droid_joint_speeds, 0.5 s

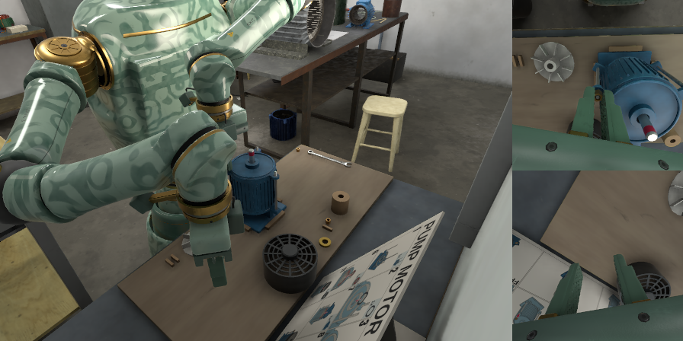R joints 76 45 -54 91 126 -139 41, 539 -302 153, -1 0 -100, -76 65 1, 39. L joints 123 -11 -108 91 136 -81 103, 373 -119 167, 1 0 -100, 25 97 0, 9. Torso joints 282. Base. Camera 802 -494 553, -54 60 -58, 77 64 -5

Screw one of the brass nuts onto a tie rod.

[0.00, 0.00, 0.00, 0.00, 0.00, 0.00, 0.00, 0.65, -0.39, 0.08, 0.35, -0.01, -0.19, -0.52, -1.77, 0.92, 0.000, 0.000, 0.000, 0.000]
